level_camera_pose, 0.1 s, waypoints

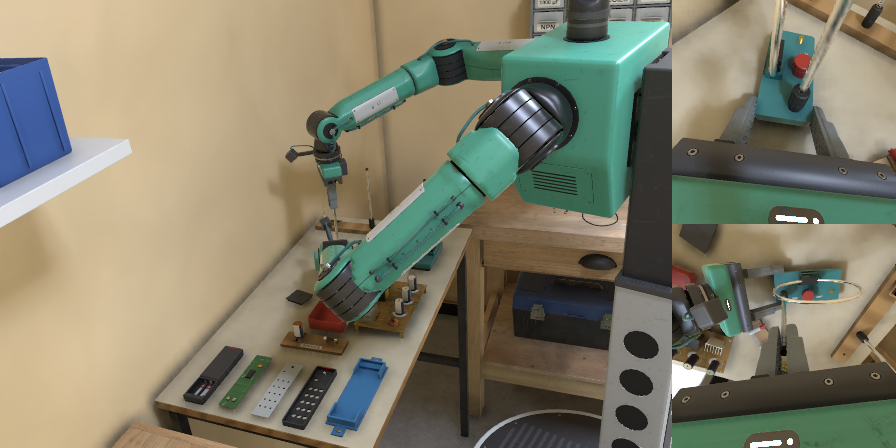R -82 694 1500, 0 100 1, -18 -1 98, 7. L -92 866 1489, -6 57 82, 100 1 6, 58. Base. Camera 887, -5 45 89, 99 11 0
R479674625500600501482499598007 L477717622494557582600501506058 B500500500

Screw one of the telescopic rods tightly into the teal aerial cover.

R480674625499600501570500571000 L477717622496557582600500505052
